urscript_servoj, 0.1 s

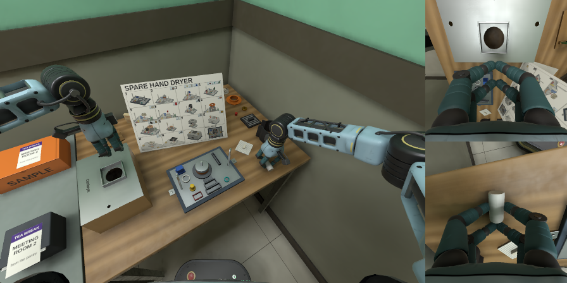R joints 78 37 -108 75 86 -63 -71, 528 -231 840, 0 0 -100, -35 94 0, 19, tips 19 -17 131, 19 18 131, -19 7 127, -19 -5 127. L joints 98 70 -98 110 -87 89 70, 442 311 1041, -1 0 -100, 87 50 0, 0, tips 19 5 130, 19 -8 131, -19 -7 130, -19 7 130. Torso joints 767. Base. Camera 131 1 1462, 63 0 -78, 1 -100 0
servoj([1.3619, 0.6541, -1.8795, 1.3032, 1.5093, -1.1050, -1.2363]) # right
rq_move(212) # right
set_thumb([0.019, -0.017, 0.131]) # right
set_index([0.019, 0.018, 0.131]) # right
set_middle([-0.019, 0.007, 0.127]) # right
set_ring([-0.019, -0.005, 0.127]) # right
servoj([1.7124, 1.2250, -1.7081, 1.9278, -1.5261, 1.5529, 1.2239]) # left
rq_move(255) # left
set_thumb([0.019, 0.005, 0.130]) # left
set_index([0.019, -0.008, 0.131]) # left
set_middle([-0.019, -0.007, 0.130]) # left
set_ring([-0.019, 0.007, 0.130]) # left
set_torso([0.767])
set_base([0.000, 0.000, 0.0000])

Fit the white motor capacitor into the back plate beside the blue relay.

servoj([1.3737, 0.6648, -1.8747, 1.3194, 1.5144, -1.1161, -1.2180]) # right
rq_move(246) # right
set_thumb([0.019, -0.003, 0.125]) # right
set_index([0.019, -0.002, 0.123]) # right
set_middle([-0.019, -0.001, 0.123]) # right
set_ring([-0.019, 0.002, 0.123]) # right
set_thumb([0.019, 0.003, 0.129]) # left
set_index([0.019, -0.005, 0.129]) # left
set_middle([-0.019, -0.003, 0.129]) # left
set_ring([-0.019, 0.003, 0.129]) # left
set_base([0.000, 0.000, 0.0002])
